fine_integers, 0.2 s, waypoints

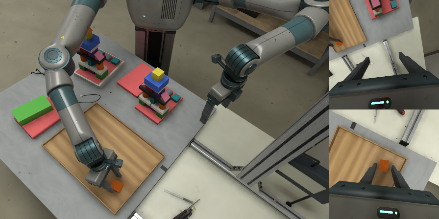R 790 -140 61, 10 26 -96, 93 -36 0, 55. L 599 221 333, 0 0 -100, -64 77 0, 110. Base. Camera 1069 -40 1015, -56 9 -82, 0 99 11
79022,-14012,6051,-24457,-16729,-3417,5508,59891,22136,33285,10725,-29518,-14,11007,0,0,0

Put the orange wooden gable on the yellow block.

78966,-14001,3196,-24489,-16755,-3358,5508,59921,22156,33264,10724,-29518,-23,11007,10,-9,-4
